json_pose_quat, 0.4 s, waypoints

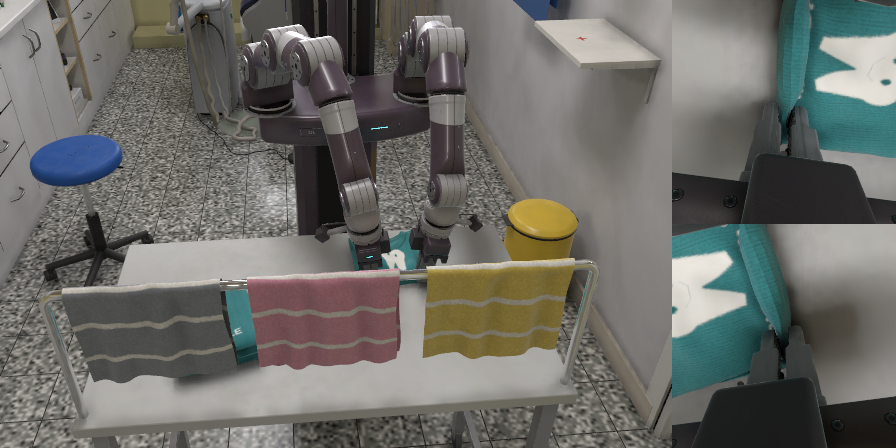R 499 -10 822, -8 15 -99, 99 -6 -9, 10. L 499 100 822, -10 -13 -99, -99 6 9, 11. Base. Camera 1542 -230 1696, -82 11 -57, 14 99 -1
{"right": {"position": [0.499, -0.010, 0.822], "rotation": [0.082, -0.729, -0.679, -0.024], "gripper": 0.010}, "left": {"position": [0.499, 0.100, 0.822], "rotation": [0.079, 0.686, -0.723, 0.014], "gripper": 0.011}, "base": [0.000, 0.000, 0.000]}

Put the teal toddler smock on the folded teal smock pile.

{"right": {"position": [0.495, -0.010, 0.820], "rotation": [0.067, -0.729, -0.681, -0.033], "gripper": 0.005}, "left": {"position": [0.496, 0.101, 0.820], "rotation": [0.069, 0.685, -0.725, 0.028], "gripper": 0.004}}
